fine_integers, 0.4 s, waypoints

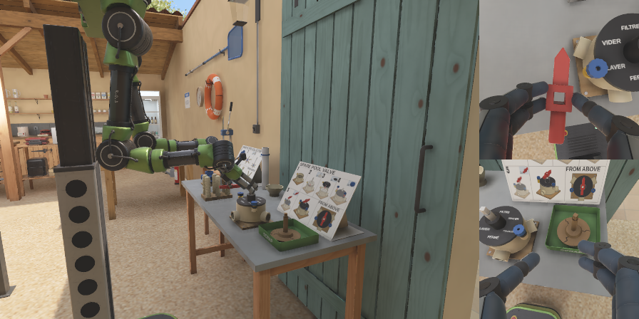R 482 -218 1039, 69 14 -71, 20 -98 0, 48, tips 0 -33 145, 12 32 146, -12 32 147. L 541 147 962, 38 -9 -92, -24 -97 0, 27, tips 0 23 145, 12 -22 146, -12 -21 147. Base. Camera 47 -1151 1329, 39 91 -17, 92 -40 -1
48181,-21846,103929,-28259,-2895,-11529,4785,0,-3316,14536,1151,3168,14639,-1152,3191,14694,54105,14664,96167,30130,-3596,6134,2701,0,2281,14455,1151,-2158,14613,-1152,-2101,14653,0,0,0

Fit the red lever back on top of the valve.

48192,-21840,103932,-28259,-2897,-11530,4853,0,-3312,14540,1151,3244,14635,-1152,3206,14690,56260,8771,101883,30535,-1906,6155,1209,0,1192,14116,1152,-1278,14337,-1151,-1018,14346,-11,0,3
